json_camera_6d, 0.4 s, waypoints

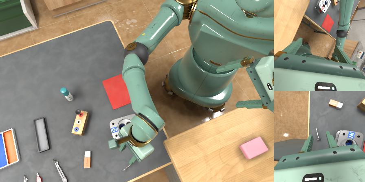R -31 216 716, -29 63 72, -62 -70 36, 44. L 262 -11 583, -53 12 84, -54 -81 -23, 110. Camera 1633, -1 -38 -93
{"right": {"position": [-0.031, 0.216, 0.716], "rotation": [-0.732, 0.336, -0.593, -0.615, -0.700, 0.363], "gripper": 0.044}, "left": {"position": [0.262, -0.011, 0.583], "rotation": [-0.650, 0.577, -0.494, -0.543, -0.808, -0.229], "gripper": 0.110}}

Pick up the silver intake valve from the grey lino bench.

{"right": {"position": [-0.023, 0.259, 0.752], "rotation": [-0.674, 0.430, -0.602, -0.681, -0.676, 0.280], "gripper": 0.044}, "left": {"position": [0.262, -0.011, 0.583], "rotation": [-0.650, 0.577, -0.494, -0.543, -0.808, -0.229], "gripper": 0.110}}
